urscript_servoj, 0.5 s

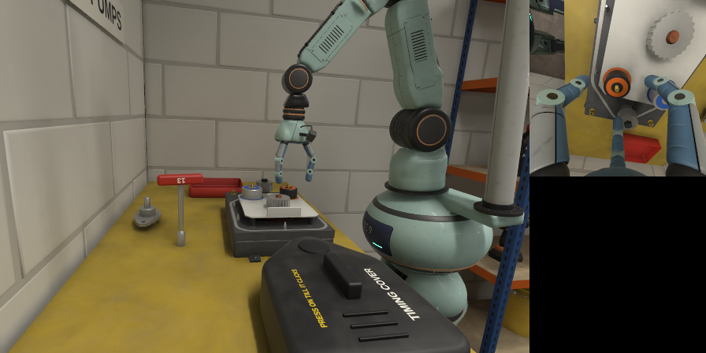R joints 7 5 131 1 37 7, 333 -40 1001, 1 -1 -100, 97 -24 1, 90, tips 0 -53 150, 45 26 150, -46 27 151. Torso joints 296. Base. Camera 555 743 1161, -19 -96 -21, -98 18 5
servoj([0.1150, 0.0863, 2.2871, 0.0140, 0.6488, 0.1216])
rq_move(94)
set_thumb([0.000, -0.053, 0.150])
set_index([0.045, 0.026, 0.150])
set_middle([-0.046, 0.027, 0.151])
set_torso([0.296])
set_base([0.000, 0.000, 0.0000])

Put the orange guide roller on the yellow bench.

servoj([0.1141, 0.1472, 2.3098, 0.0156, 0.5651, 0.1206])
rq_move(128)
set_thumb([0.000, -0.042, 0.146])
set_index([0.037, 0.022, 0.147])
set_middle([-0.038, 0.022, 0.147])
set_base([0.000, 0.000, -0.0001])
